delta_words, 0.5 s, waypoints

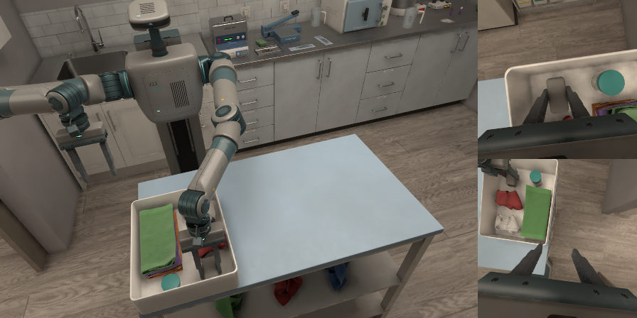R -495 646 701, 4 99 -14, -97 0 -26, 76. L -156 887 486, 6 97 -23, -97 0 -26, 45. Base. Camera 1761, -5 66 75, 100 7 0

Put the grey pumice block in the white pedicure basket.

R right 0 L right 1 down 2 tipaway 0 close 3 B500500500
